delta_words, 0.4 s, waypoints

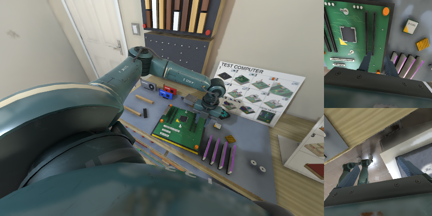R 504 327 -126, 0 100 0, 69 0 -72, 110. L 203 443 345, -1 100 -1, 84 0 -54, 37. Base. Head 46 44. Camera 544, 0 70 71, 100 0 0

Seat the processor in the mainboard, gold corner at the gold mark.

R right 0 L right 123 down 37 away 33 tipaway 1 cw 2 B500500500 E499500
